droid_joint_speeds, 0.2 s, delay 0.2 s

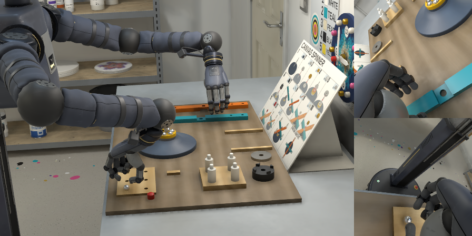R joints 78 73 -99 109 114 -89 -119, 329 -333 890, 0 0 -100, -87 49 0, 13, tips 17 27 107, 17 67 108, 6 43 74, -10 40 66, -22 39 60. L joints 64 30 -61 66 96 -76 -67, 607 141 907, 4 0 -100, 4 100 0, 40, tips 15 -19 124, 21 -74 126, 4 -74 125, -12 -75 122, -27 -77 109. Torso joints 709. Base. Camera 409 -1687 1569, 4 93 -35, 100 -6 -4

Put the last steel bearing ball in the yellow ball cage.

[-0.07, -0.03, -0.02, -0.04, -0.04, 0.07, -0.03, 0.86, 0.000, 0.000, 0.000, 0.000, 0.000, 0.000, 0.000, 0.000, 0.000, 0.000, 0.000, 0.000, 0.000, 0.000, 0.000, 0.00, 0.01, 0.00, 0.02, 0.00, 0.00, 0.01, 0.58, 0.000, 0.000, 0.000, 0.000, 0.000, 0.000, 0.000, 0.000, 0.000, 0.000, 0.000, 0.000, 0.000, 0.000, 0.000, 0.000, 0.000, 0.000, 0.00]
